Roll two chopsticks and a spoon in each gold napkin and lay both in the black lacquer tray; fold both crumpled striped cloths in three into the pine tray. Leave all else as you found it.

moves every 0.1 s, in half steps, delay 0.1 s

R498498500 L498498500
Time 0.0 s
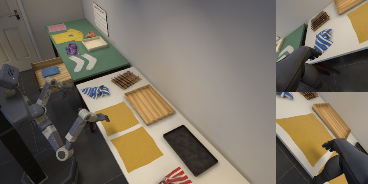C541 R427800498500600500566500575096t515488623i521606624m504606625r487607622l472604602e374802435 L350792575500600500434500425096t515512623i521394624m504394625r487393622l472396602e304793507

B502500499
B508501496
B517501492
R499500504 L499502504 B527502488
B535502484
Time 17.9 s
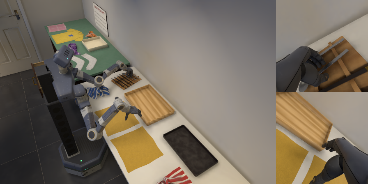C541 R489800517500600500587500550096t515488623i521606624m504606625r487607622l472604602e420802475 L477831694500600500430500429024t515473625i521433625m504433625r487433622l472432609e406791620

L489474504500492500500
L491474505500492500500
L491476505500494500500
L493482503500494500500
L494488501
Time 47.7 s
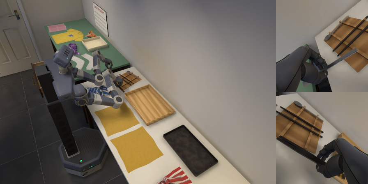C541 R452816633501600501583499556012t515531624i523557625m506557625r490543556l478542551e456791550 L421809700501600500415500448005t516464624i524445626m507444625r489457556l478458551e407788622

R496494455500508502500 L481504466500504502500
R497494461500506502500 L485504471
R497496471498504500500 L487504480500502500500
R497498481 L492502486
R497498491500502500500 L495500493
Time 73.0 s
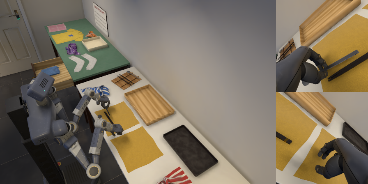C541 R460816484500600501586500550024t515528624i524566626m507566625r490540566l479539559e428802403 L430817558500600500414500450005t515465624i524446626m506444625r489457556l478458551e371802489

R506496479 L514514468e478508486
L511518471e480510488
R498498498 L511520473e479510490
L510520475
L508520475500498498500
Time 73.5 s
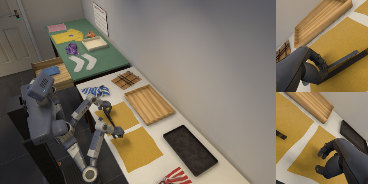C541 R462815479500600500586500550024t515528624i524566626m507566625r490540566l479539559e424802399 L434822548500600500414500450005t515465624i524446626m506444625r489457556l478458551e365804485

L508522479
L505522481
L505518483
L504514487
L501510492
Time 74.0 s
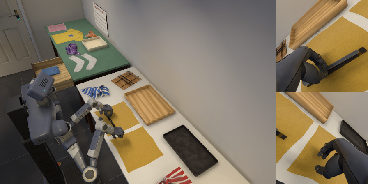C541 R462815479500600500587500550024t515528624i524566626m507566625r490540566l479539559e424802399 L437828542500600500414500449005t515465624i524446626m506444625r489457556l478458551e360807484

L501506494500498500500
hold
hold
hold
L498500502
L498502502500498500500
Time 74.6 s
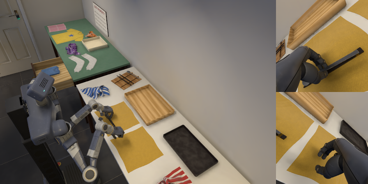C541 R462815479500600500587500550024t515528624i524566626m507566625r490540566l479539559e424802399 L438829541500600500415500448005t515465624i524446626m506444625r489457556l478458551e359808484

L498506502500496500500
L498508500500496500500
L498508500500494500500
L498508502500494500500
L498506502500496500500
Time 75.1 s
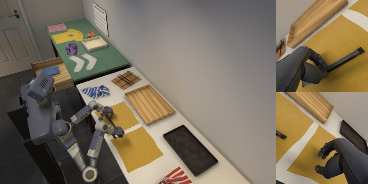C541 R462815479500600500587500550024t515528624i524566626m507566625r490540566l479539559e424802399 L438831541500600500416500445005t515465624i524446626m506444625r489457556l478458551e358809484

L498504502
L498502502500498500500
hold
hold
Lt501487496i498508497m500505498
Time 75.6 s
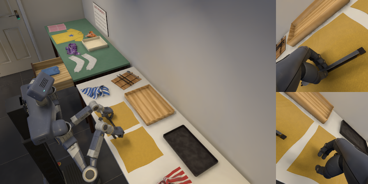C541 R462815479500600500587500550024t515528624i524566626m507566625r490540566l479539559e424802399 L438833541500600500418500443005t515465624i524446626m506444625r489457556l478458551e357809484

Lt500496499i499503499m500502499
Lt500501500i500499500m500499500
Lt500502500i500498500m500498500
Lt500503500i500497500m500497500
Lt500504500i500496500m500496500
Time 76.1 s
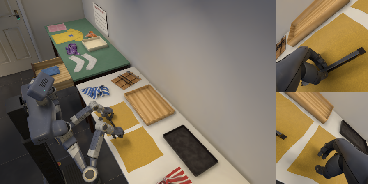C541 R462815479500600500587500550024t515528624i524566626m507566625r490540566l479539559e424802399 L438833541500600500418500443009t515467625i523444626m506443626r489457556l478458551e357809484

Lt500507500i500490500m500492500r500501504l501502503
Lt500504500l501503505
Lr500502507l500501503
Lr500501503l501501505
Lr500500502
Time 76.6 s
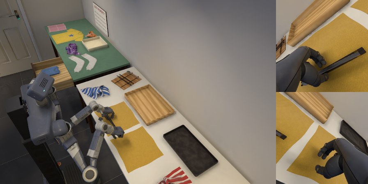C541 R462815479500600500587500550024t515528624i524566626m507566625r490540566l479539559e424802399 L438832541500600500418500443024t514473625i523434626m506434626r490459560l478460555e357809484

Lr500500502l501501504
hold
Lr500500502
Lr500500502
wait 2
L496492501
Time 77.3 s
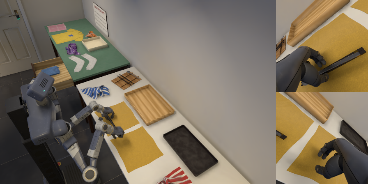C541 R462815479500600500587500550024t515528624i524566626m507566625r490540566l479539559e424802399 L438833541500600500418500443024t515473625i523434626m506434626r490460565l479461559e357809484

L494482501
L493472503500502500500
L493466505e515480493
L491462503500504500500e518478491
L491462503
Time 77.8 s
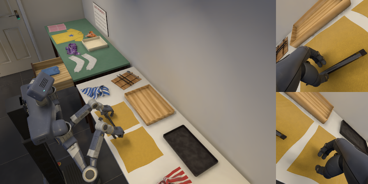C541 R462815479500600500587500550024t515528624i524566626m507566625r490540566l479539559e424802399 L437826542500600500417500444024t515473625i523434626m506434626r490460565l479461559e359806483

L491468503
L493478503
L495490503
L498496502
hold
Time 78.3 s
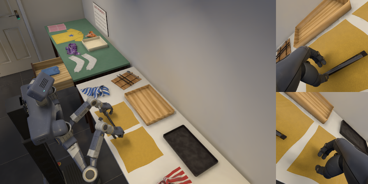C541 R462815479500600500587500550024t515528624i524566626m507566625r490540566l479539559e425802399 L436820542500600501417500445024t515473625i523434626m506434626r490460565l479461559e362803482

hold
R493500505t500496500i500503500m500504500 L493500503500502498500t500503500i500497500m500497500
R490502512500498500500t500494500i500505500m500506500 L487500506t500505500i500495500m500494500
R482504521500496500500 L480502511500504500500
R475506528500496500500 L475504514498506500500
R468508535500496500500 L469504517498506500500
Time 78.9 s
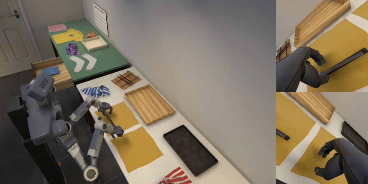C541 R459816482500600500586500552035t515522625i524571626m507572625r490540566l479539559e426803400 L433821543500600501415500447034t514478625i523429626m506428626r490460565l479461559e361804483

R463510540500494500500 L462504520500508500500
R460512544500494500500 L460506522500510500500
R457512548500494500500 L457506523500510500500e495508505
R457514548500494500500 L456506523500508500500
R457514548500492498500e522502538 L457508523500508500500
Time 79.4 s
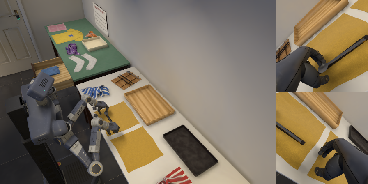C541 R450820494500600500583500556035t515522624i524571626m507572626r490540566l479539559e430805408 L423822549500600500411500454035t514478625i523429626m506428626r490460565l479461559e360807484

R458516546500492498500e520502538 L459508524500508500500
R462516542500494500500 L462508522500508500500
R467516537500496500500 L464510518500508500500
R473516530500496500500 L471510515500506500500
R480514521 L480508511500504502500
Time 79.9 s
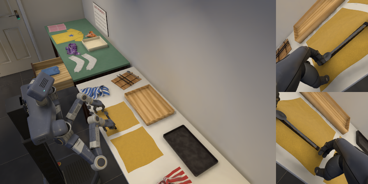C541 R440824505500600500579500561035t515522624i524571626m507572626r490540566l479539559e435806419 L413825555501600501408501461035t514478625i523429626m506428626r490460565l479461559e359811487

R485514514500498500500 L487510506
R491514507 L491512503500502500500
R496516501 L496512501
R498516500 L498514502
R498518502 L498518500
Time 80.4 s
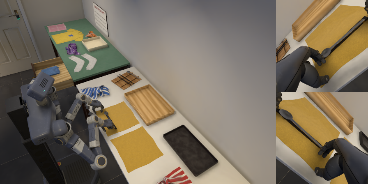C541 R438829507500600500579500562035t515522624i524571626m507572626r490540566l479539559e434808421 L411828556500600500407500463035t514478625i523429626m506428626r490460565l479461559e357814489

R500518502 L498520500
R498516500 L498518500
R498516500e495500491 L498516500
R498514500 L498514500
R498508500 L498512500
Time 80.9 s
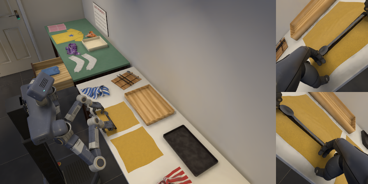C541 R438834508500600500579500562035t515522624i524571626m507572626r490540566l479539559e432810419 L411833556500600500407500462035t514478625i523429626m506428626r490460565l479461559e353816489

R498506500 L498508500
hold
L498500502
hold
Ri500501500 Li500499500
hold
Li501499500
R498500502 Li501499499
Rm499500500 L498502502
R498500502
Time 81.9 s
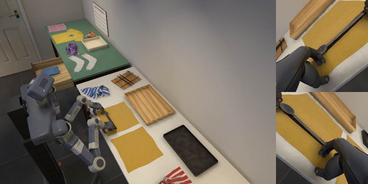C541 R438835508500600500579500562036t515522624i524572626m507572625r490540566l479539559e431810418 L411835556500600500407500462035t514478625i524428625m506428626r490460565l479461559e352817489

Lt501500500
Li499501501
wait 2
Rm501501500
R498502502t501500500 L498504502
Ri500500499 Lt500500499e503496496
R498504500 Lt500499499
L498506502
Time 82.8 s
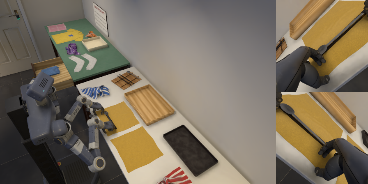C541 R438835508500600500579500562036t515522624i524572625m507572625r490540566l479539559e431810419 L411835556500600500407501463035t515478624i524428626m506428626r490460565l479461559e352816489

Ri500500501 Li500500499
Lt500500501
hold
Rt500505500i500495500m500495500 Lt500496500i500503500m500505500
R498502502i500495500 L498504502t500496500
Ri500494500m500495500 Lt500496500i500503501m500505500
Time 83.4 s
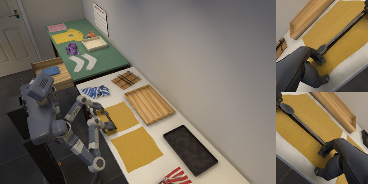C541 R438835508500600500579500562035t515522624i524571626m507571625r490540566l479539559e431810418 L411835556500600501407500463033t515477624i524429625m506429625r490460565l479461559e352816489

Rt500505500i500494500m500495500 Lt500496500i500503500m500505500
Rt500505500i500494500m500495500 Lt499495500i500504500m500505500
Rt500505500i500494500m500495500 L498504500t499495500i500505500m500505500
Rt500505500i500494500m500495500 Lt499495500i500504500m500505500
Rt500505500i500494500m500495500 Lt500494500i500505500m500505500
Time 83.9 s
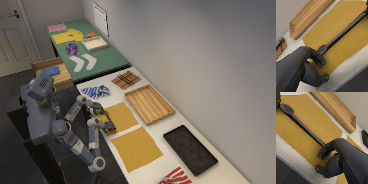C541 R438835508500600500579500562019t515529625i524562626m507563625r490540566l479539559e431810419 L411835556500600500407500463023t515474625i524435625m507437625r490460565l479461559e352816489

Rt500505500i500493500m500495500 Lt500493499i500505500m500505500
Rt500505500i500493500m500495500 Lt500492499i500505500m500505500
Rt500505500i500493499m500495500 Lt500492499i500505500m500505500
Rt500506500i499493499m500495500 Li500505500m500506500
Rt500506500i499494499m500495500 Lt500494500i500505500m500506500
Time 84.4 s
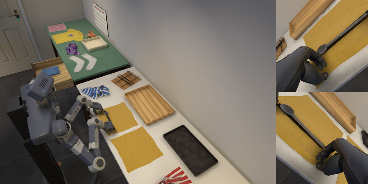C541 R438835508500600500579499562004t515536625i524553626m507555625r490540566l479539559e431810419 L411835556500600500407500462010t515468625i524442625m507445626r490460565l479461559e352816489

Rt500507500m500494500 Lt500494500i500505500m500506500
Rt500508499m500494500 Lt500493500i500505500m500505500
Rt500507498m499497499 Lt500492499i500506499
Rt501512496i499497499m499495497r500500498l500500499 Lt500490499i500506499
Rt501517494i499496498m499493496r500500497l500500497 Lt500489499
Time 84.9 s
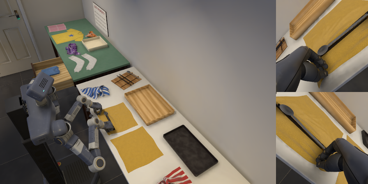C541 R438834508500600500579500562000t515538626i523546624m507551627r490540566l479539559e431810419 L411834556500600500407500463000t515465626i524449626m507452626r490460565l479461559e352816489

Rt501516495 Lt500492499i499501500m499502499
Rr500500497l501500497 Lt500489497i498503499m499504498l500500499
Rr500500497 Lt500484495i498506498m499506497r500500497l501500497
Rr500500497l501501498 Lt500484494m499507496
Rr500500497l500500498 Lt500485495r500500497l501499497
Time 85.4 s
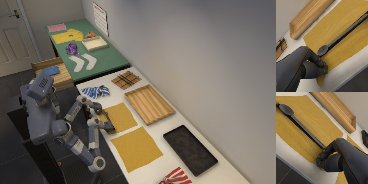C541 R438835508500600500579500562000t515539626i523545624m507551626r490540562l479540556e431810419 L411835556500600500407500463000t516459626i524452625m506452626r490460565l479461558e352816489

Rl500500498 Lr500500497l501499497
Rr500501497l500500498
Rl500501498 Lr500500497l500500498
Lr500499497l500500498
Rr499501498l500501499 Ll500500498
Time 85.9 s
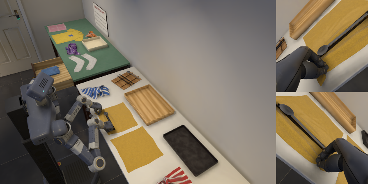C541 R438835508500600500579500562000t515539626i523545624m507551626r490541558l479540552e431810419 L411835556500600500407500463000t515458625i525452625m506454625r490460560l479460554e352816489

Rl500501499 Lr500499498l500499498
Lr500499498
Rr500502499
Lr500499499l500499499
hold
Lr499499499
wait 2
R500500500 L500500502
R500496502 L500496502
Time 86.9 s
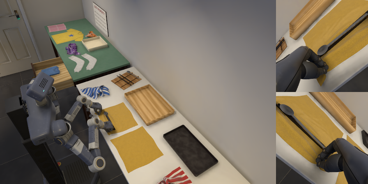C541 R438835508500600500579500562000t515539626i523545624m507551626r490543556l478542551e431810419 L411835556500600500407500463000t515458625i525452625m506454625r489457556l478458551e352816489

R502488502 L501488504
R502482502 L501480504
R500478502 L502478502
R500480502 L500480502
R502484502 L500484502
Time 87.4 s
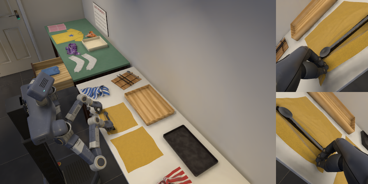C541 R439831508500600500579500562000t515540626i524546624m507551626r490543556l478542551e433809420 L412831557500600500407500462000t515457625i525452625m506454625r489457556l478458551e356815489

R500488502 L500490500
L500496500
R498498500
hold
hold
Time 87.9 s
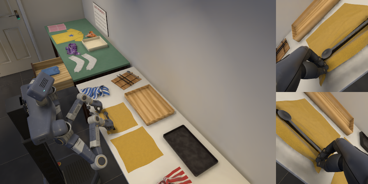C541 R439829508500600500579500562000t515540626i524546624m507551626r490543556l478542551e434808421 L412829557500600500407500462000t515457625i525452625m506454625r489457556l478458551e358814489

hold
R500496502498500502500 L500496502498500502500
R504494503497500506500 L501494504497500506500
R509492506495500507500 L505492505496500510500
R511488506492500509500 L507488507496500511500
R513486506490500512500 L509488508494500513500
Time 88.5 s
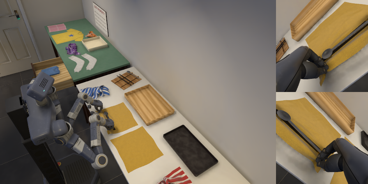C541 R440828509497600498579504562000t515540626i524546624m507551626r490543556l478542551e436807423 L413828557496600499407496463000t515457625i525452625m506454625r489457556l478458551e362812490

R513488506487500514500 L510488510493500515500
R515490509490500512500 L510490510493500515500
R514492511490500512500 L510492510493500515500m500504498
R514496511490500512500 L512496510493500515500
R516498511490500512500 L514498511493500517500
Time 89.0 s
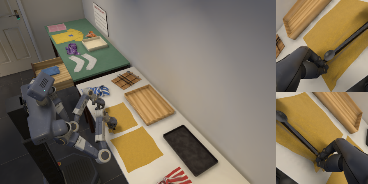C541 R444825511484598488577520560000t515540626i524546624m507551626r490543556l478542551e441802430 L416825559482598493409480463000t516457625i525451625m506454625r489457556l478458551e374806495

R518498511489500514500e516476523 L516500513493500517500t499500499i499498500m500495500r500501503l501501502
R518498511489500514500 L516500513493500517500r501502505l501502505
R518500511487500514500 L516500511493500515500r501502507l501502506
R516500511490500512500 L514500511494500513500t499496498i499502499m500499500r500501505
R511500508492500509500 L511500508496500511500t499495498i499503499m500501500r500500502
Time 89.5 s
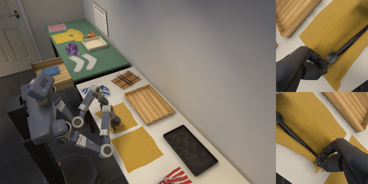C541 R449825513471593478573536557000t515540626i524546624m507551626r490543556l478542551e445797437 L420825562466593486414464465000t516458625i524448626m506451624r490459561l479460555e382800502

R505500505495500505500 L507500505499500508500r500500499l500499500
R502498502 L502498502i499503499r500499498l500499499
Ll500499498
hold
Lm500499500
